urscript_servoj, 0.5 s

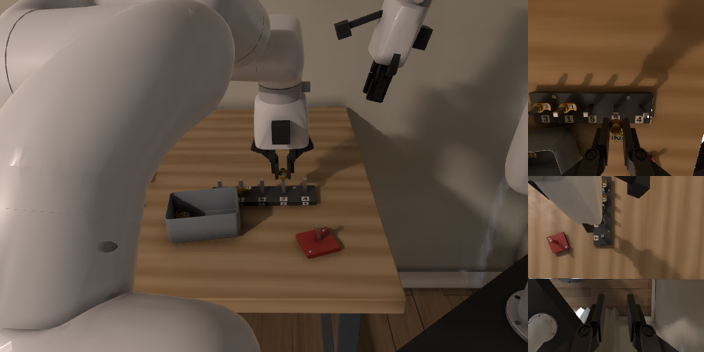R joints -63 -35 45 131 40 75 -88, 450 -330 1019, 15 21 -97, 81 -59 0, 28. L joints 45 39 3 77 -3 59 13, 515 -155 880, 7 -5 -100, -59 -81 0, 17. Camera -65 244 1278, 73 -45 -51, -55 -83 -5
servoj([-1.1042, -0.6094, 0.7805, 2.2904, 0.6986, 1.3155, -1.5401]) # right
rq_move(174) # right
servoj([0.7884, 0.6865, 0.0499, 1.3406, -0.0595, 1.0293, 0.2266]) # left
rq_move(207) # left

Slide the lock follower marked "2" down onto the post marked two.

servoj([0.7972, 0.7195, 0.0369, 1.3168, -0.0564, 1.0223, 0.2774]) # left
rq_move(254) # left
